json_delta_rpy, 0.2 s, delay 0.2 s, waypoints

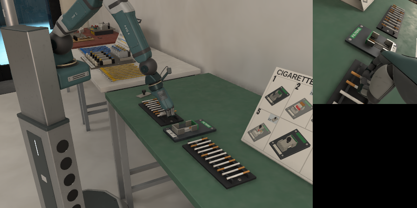R 256 -467 30, 43 22 -87, -39 -83 -40, 0, tips 17 37 106, 19 53 108, 7 44 69. Base. Camera -686 -1253 590, 68 62 -38, 66 -75 -6

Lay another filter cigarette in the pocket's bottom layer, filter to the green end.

{"arm": {"position": {"x": -1.3, "y": 1.5, "z": 12.0}, "rotation": {"roll": -0.1, "pitch": 0.3, "yaw": 0.2}, "thumb": {"thumb_x": 0.1, "thumb_y": 1.9, "thumb_z": -0.6}, "index": {"index_x": 0.3, "index_y": -2.3, "index_z": -1.4}, "middle": {"middle_x": -0.1, "middle_y": -0.1, "middle_z": 0.5}}, "base": {"forward": 1.0, "left": 0.0, "turn_left": 0.0}}
